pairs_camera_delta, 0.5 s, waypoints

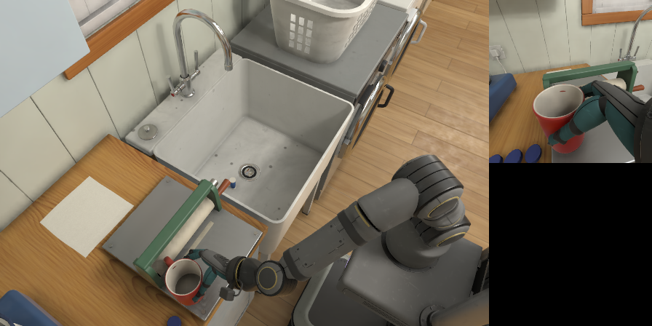R -122 256 784, -69 63 35, -43 -75 51, 70, tips 12 -4 105, 18 80 107, 3 78 107. Camera 875, 0 -56 -83

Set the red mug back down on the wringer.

position x=-2 y=+9 z=+17 rotation rx=-0.1 ry=-0.1 rz=-0.1 grip=-15 thumb thumb_x=+0 thumb_y=+1 thumb_z=+0 index index_x=+0 index_y=-1 index_z=+0 middle middle_x=+0 middle_y=+0 middle_z=+1
